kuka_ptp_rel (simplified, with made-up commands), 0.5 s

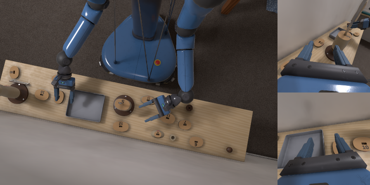R joints 23 -14 92 45 -31 124, 495 -302 80, 84 4 -54, 6 -100 1, 68. L joints 15 -8 85 76 -67 83, 477 118 125, 55 -78 -31, -82 -58 0, 65. Torso joints 743. Base. Camera 490 89 1389, -8 -2 -100, -21 98 0

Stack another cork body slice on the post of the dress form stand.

R: PTP_REL {A1 8.87, A2 3.62, A3 -0.75, A4 -3.30, A5 -11.68, A6 -1.69}
L: PTP_REL {A1 0.03, A2 0.03, A3 -0.05, A4 0.01, A5 -0.03, A6 -0.02}
